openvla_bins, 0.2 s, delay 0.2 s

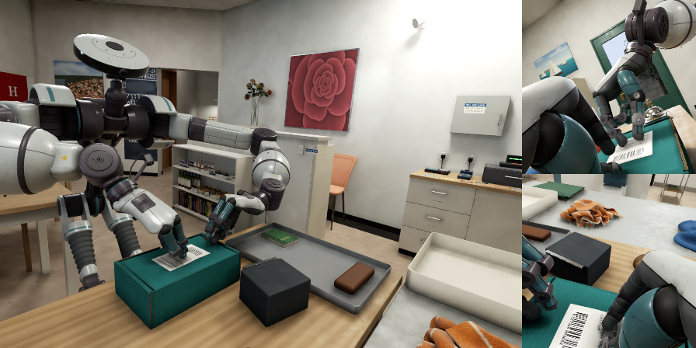R -200 179 652, 22 84 49, 75 18 -64, 0, tips 17 43 153, 24 73 155, 9 54 93. L -126 165 726, -50 77 -39, 24 56 79, 2, tips 22 -43 153, 24 -76 155, 8 -54 93. Camera 1238, 7 -98 -20

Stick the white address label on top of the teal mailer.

137 127 138 128 128 128 6 129 128 128 128 128 128 128 128 128 128 128 128 128 128 128 14 128 129 128 128 128 128 128 128 128
